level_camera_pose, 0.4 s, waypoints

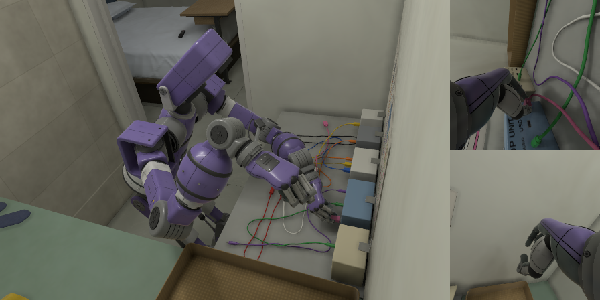R 83 567 505, 40 89 -23, 54 -43 -72, 10, tips 17 29 107, 18 65 108, 7 43 74, -10 41 66. L 227 959 773, 66 69 -29, 36 5 93, 5, tips 14 -32 124, 17 -60 125, 6 -45 63, -10 -43 56. Base. Camera 1015, -9 62 78, 99 15 0
R521642376540589477554457428010t500500500i500500500m500500500r500500500 L557740443566569471536505593005t500500500i500500500m500500500r500500500 B500500500

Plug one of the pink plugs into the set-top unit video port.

R521642376540589477555457428010t500499500i500501500r500500499 L560740443566569471535505593000t504464482i506535480
